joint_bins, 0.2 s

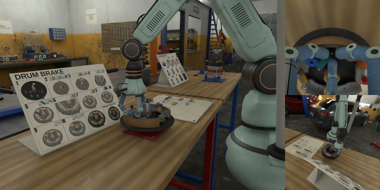R joints -23 19 114 -4 41 63, 395 168 81, 0 0 -100, 80 -60 0, 14, tips 0 -15 132, 13 7 132, -13 8 132. Torso joints 289. Base. Camera -9 787 355, 49 -83 -25, -86 -51 -1

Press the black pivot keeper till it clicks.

128 127 127 128 129 128 0 128 135 123 119 123 120 137 123 120 128 128 128 128
